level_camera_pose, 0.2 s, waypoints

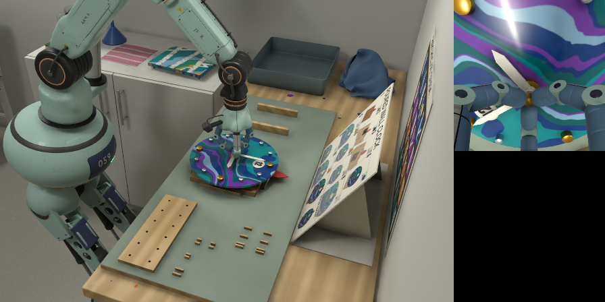R 33 759 1067, 1 100 0, -11 0 99, 8, tips 0 -12 131, 11 6 132, -11 6 133. Base. Camera 836, 1 58 82, 100 -2 0
R508690517501600500489500599008t500500500i500500500m500500500 B500500500

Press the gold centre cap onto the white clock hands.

R508690517501600500489500599004t500501499i497499499m502499499
